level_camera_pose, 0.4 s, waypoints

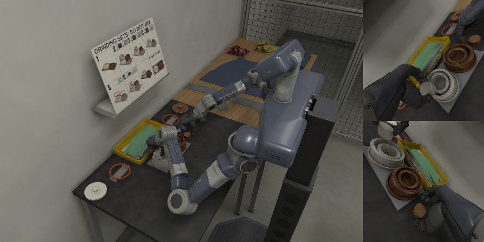R 36 1128 1297, 0 100 0, -100 0 8, 58, tips 15 10 124, 24 84 125, 6 83 125, -10 40 66, -22 39 59. L -107 1066 1081, 0 100 0, 57 0 -82, 32, tips 16 -21 124, 24 -68 125, 7 -68 125, -10 -43 56, -22 -42 51. Base. Camera 1170, 0 63 78, 100 -1 0
R509782574500600500400500508058t500500500i500500500m500500500r500500500l500500500 L473766520500600500557500418032t500500500i500500500m500500500r500500500l500500500 B500500500

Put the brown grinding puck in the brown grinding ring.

R509784574500600500400500508058l500500501 L477768527500600500557500418017t503467489i497517495m499515494r500501499
